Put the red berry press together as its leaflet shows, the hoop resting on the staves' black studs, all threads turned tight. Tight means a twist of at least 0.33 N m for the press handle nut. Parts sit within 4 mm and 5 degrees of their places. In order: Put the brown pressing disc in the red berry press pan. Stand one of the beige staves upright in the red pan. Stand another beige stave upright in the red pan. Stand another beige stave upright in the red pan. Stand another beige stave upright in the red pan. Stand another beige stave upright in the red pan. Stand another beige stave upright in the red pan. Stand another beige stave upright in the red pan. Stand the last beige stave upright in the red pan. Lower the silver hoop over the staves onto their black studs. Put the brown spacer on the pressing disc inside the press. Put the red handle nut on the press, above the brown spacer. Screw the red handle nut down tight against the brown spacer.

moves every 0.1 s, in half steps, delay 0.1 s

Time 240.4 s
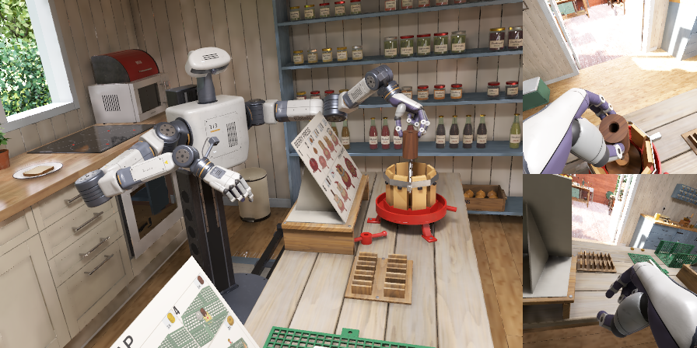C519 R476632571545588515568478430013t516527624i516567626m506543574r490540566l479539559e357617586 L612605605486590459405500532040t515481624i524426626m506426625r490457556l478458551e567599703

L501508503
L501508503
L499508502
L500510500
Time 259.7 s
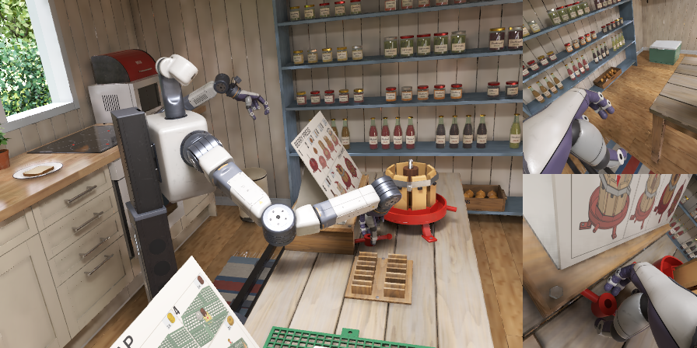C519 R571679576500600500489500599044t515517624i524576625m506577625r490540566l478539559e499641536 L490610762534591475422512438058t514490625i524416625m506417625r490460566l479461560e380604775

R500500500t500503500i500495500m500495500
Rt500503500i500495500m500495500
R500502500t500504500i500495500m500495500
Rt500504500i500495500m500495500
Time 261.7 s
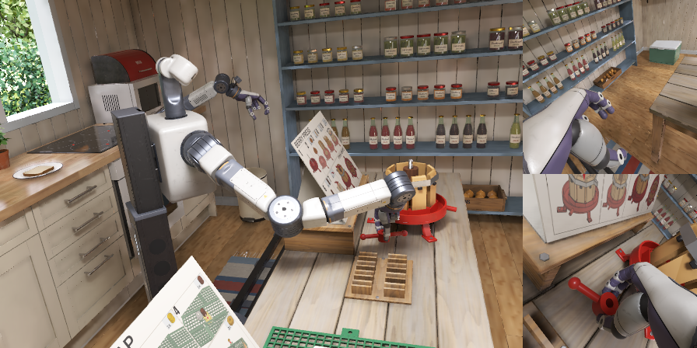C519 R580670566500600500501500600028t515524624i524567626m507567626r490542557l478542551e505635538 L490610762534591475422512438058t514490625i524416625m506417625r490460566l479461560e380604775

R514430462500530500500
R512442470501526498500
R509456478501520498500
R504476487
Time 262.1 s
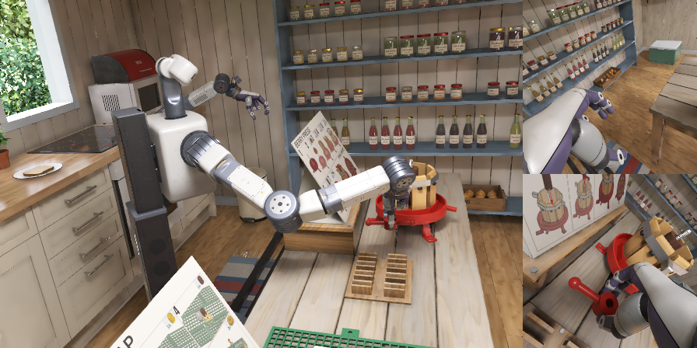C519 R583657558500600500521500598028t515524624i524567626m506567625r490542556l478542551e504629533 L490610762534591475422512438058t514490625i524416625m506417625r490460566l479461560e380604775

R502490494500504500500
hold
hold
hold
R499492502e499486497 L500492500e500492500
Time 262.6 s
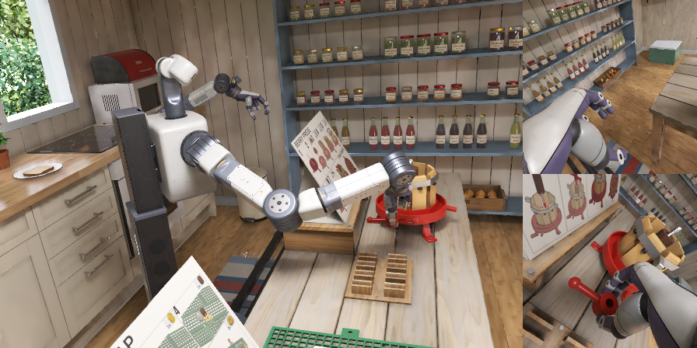C519 R584655557500600500524500597028t515524624i524567626m506567625r490542556l478542551e504628533 L490610762534591475422512438058t514490625i524416625m506417625r490460566l479461560e380604775

R499480502e499474497 L500480500e500480500
R500464500e501462498 L498468499e500466500
R498454499e503458499 L497456501e500458500
R498442499e503452499 L497444501e506456502
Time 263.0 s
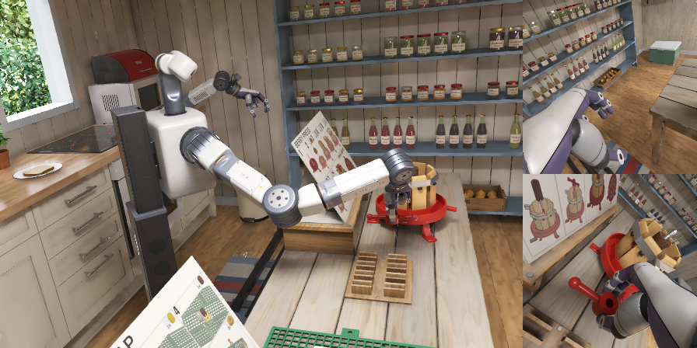C519 R584651557500600500524500597028t515524624i524567626m506567625r490542556l478542551e503624532 L490606762534591475422512438058t514490625i524416625m506417625r490460566l479461560e380601775

R498444499e502452501 L500446500e506458502
R500452500e502454501 L500456500e502456501
R500456500e502456501 L500460500e498456499
R500454500e502454501 L498454499e500456500
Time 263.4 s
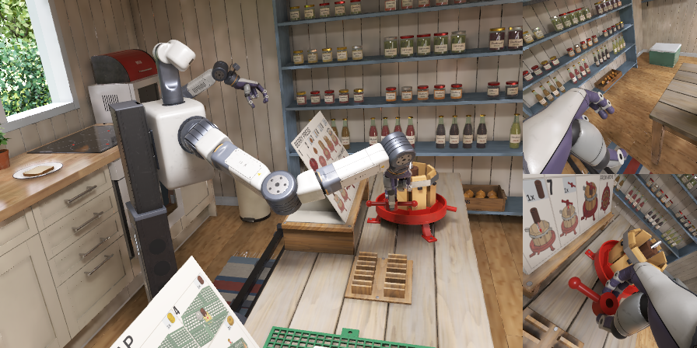C519 R583640557500600500524500597028t515524624i524567626m506567625r490542556l478542551e504614532 L490595762534591475422512438058t514490625i524416625m506417625r490460566l479461560e381592775

R500452500e502454501 L498456499e500454500
R500452500e502454501 L500456500e500454500
R500454500e500454500 L499456502e500456500
R497454501e500454500 L499454502e500454500
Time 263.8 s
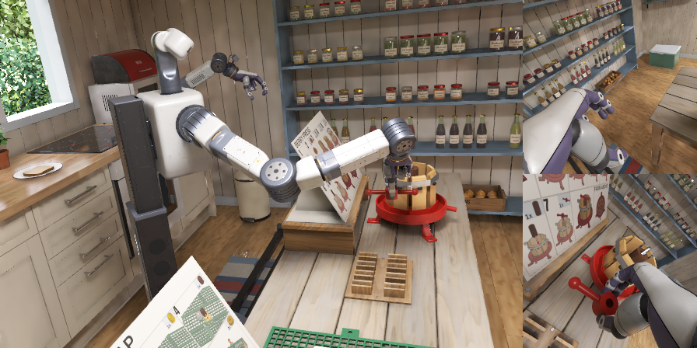C519 R584631557500600500524500597028t515524624i524567626m506567625r490542556l478542551e504605532 L490586762534591475422512438058t514490625i524416625m506417625r490460566l478461560e381582775

R497454501e500454500 L500456500e498452499
R500456500e500454500 L498458499e496452499
R500468500e500460500 L498470499e492458498
R498482499e498478499 L499484502e494474498
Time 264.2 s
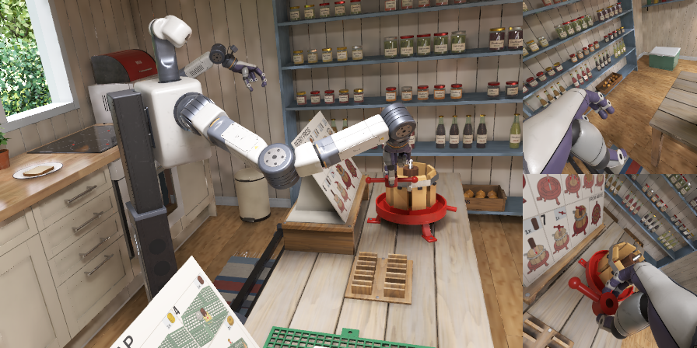C519 R584621557500600500524500597028t515524624i524567626m506567625r490542556l478542551e504595532 L490577762534591475422512438058t514490625i524416625m506417625r490460566l479461560e381572775

Re500494500 L499496502
hold
hold
hold
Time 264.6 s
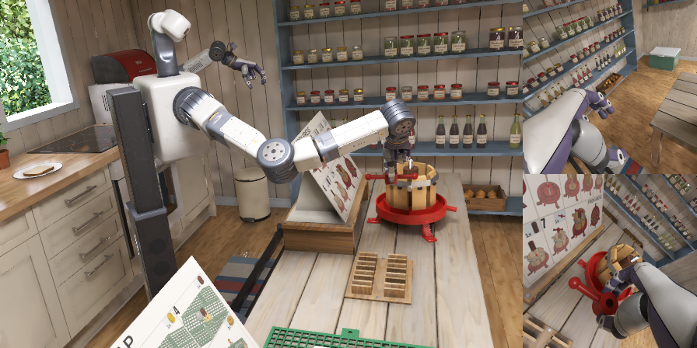C519 R583620557500600500524500597028t515524624i524567626m506567625r490542556l478542551e503592532 L490575762534591475422512438058t514490625i524416625m506417625r490460566l479461560e380569775

hold
Re498490493
Re495476484
Re493462477
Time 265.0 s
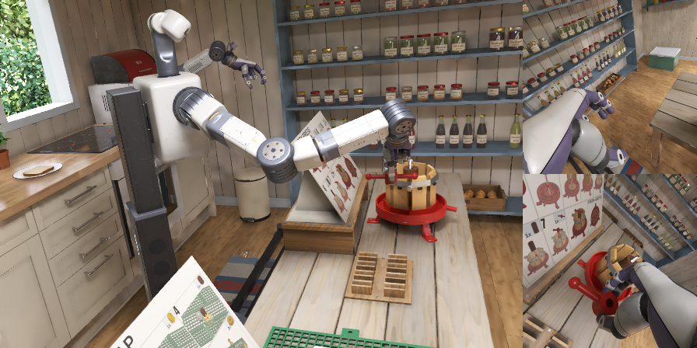C519 R583620557500600500524500597028t515524624i524567626m506567625r490542556l478542551e503592532 L490575762534591475422512438058t514490625i524416625m506417625r490460566l478461560e380569775

Re494460479
R500496500e495458482
Re496464486
Re497468489
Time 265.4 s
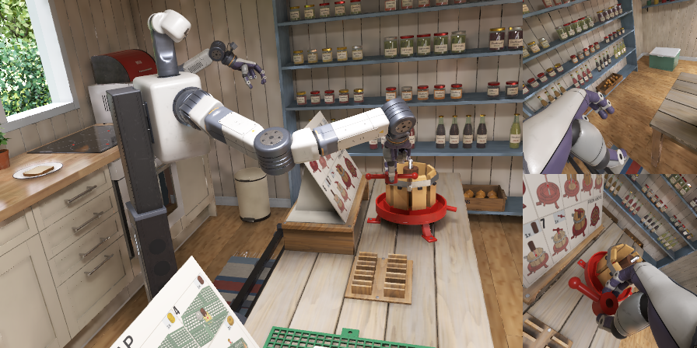C519 R584620557500600500524500597028t515524624i524567626m506567625r490542556l478542551e502584528 L490575762534591475422512438058t514490625i524416625m506417625r490460566l479461560e380569775

Re497472491
Re499470491
hold
Re497488497
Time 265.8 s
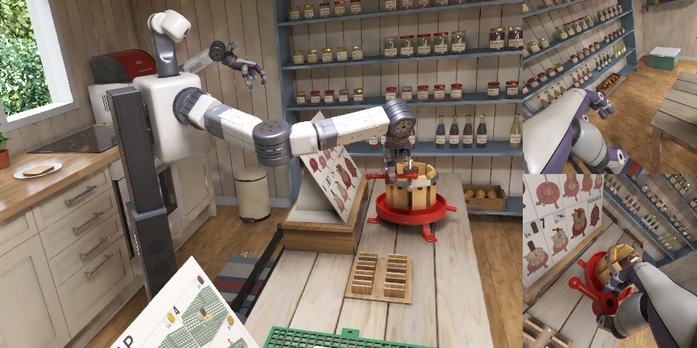C519 R584620557500600500524500597028t515524624i524567626m506567625r490542556l478542551e501578525 L490575762534591475422512438058t514490625i524416625m506417625r490460566l479461560e380569775

hold
hold
hold
hold
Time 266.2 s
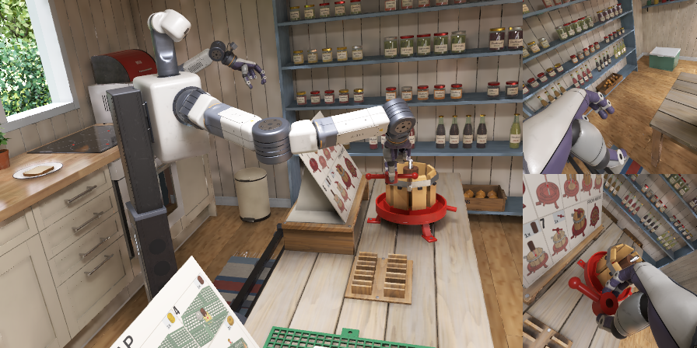C519 R584620557500600500524500597028t515524624i524567626m506567625r490542556l478542551e501576525 L490575762534591475422512438058t514490625i524416625m506417625r490460566l479461560e380569775

R510496520500504500500
R523494541499508502500
R536490564499512502500
R545486577500514500500
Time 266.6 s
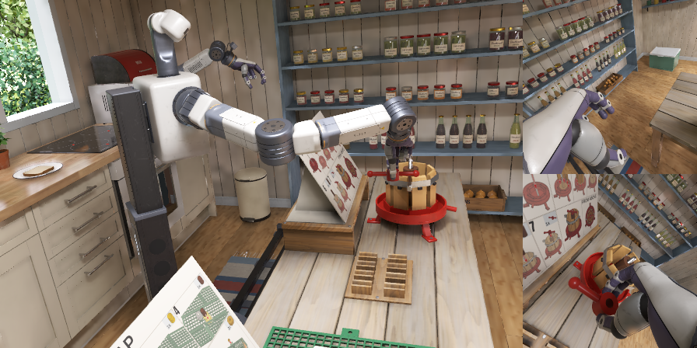C519 R587619562500600500528500596028t515524624i524567626m506567625r490542556l478542551e503578527 L490575762534591475422512438058t514490625i524416625m506417625r490460566l479461560e380569775

R550484587500516500500e542510545
R554484588500518500500
R554482588501518498500
R553484590501520498500
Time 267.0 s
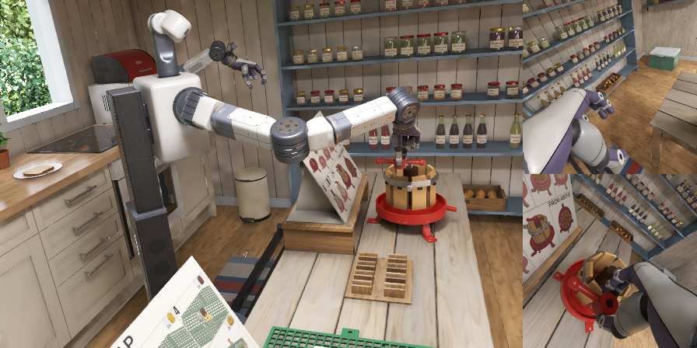C519 R597616580499600500539500592028t515524624i524567626m506567625r490542556l478542551e512581537 L490575762534591475422512438058t514490625i524416625m506417625r490460566l479461560e380569775

R552484588498520499500
R549486585498518499500
R542492572501516498500
R532502556501514498500
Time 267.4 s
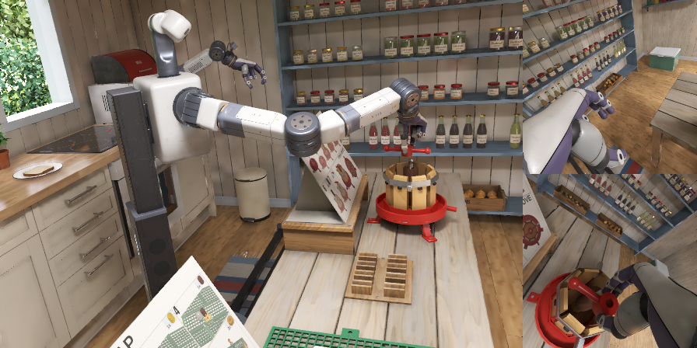C519 R608614599499600500551501586028t515524624i524567626m506567625r490542556l478542551e522581551 L490575762534591475422512438058t514490625i524416625m506417625r490460566l479461560e380569775

R521518534
R510530516500504500500
R501524503
hold
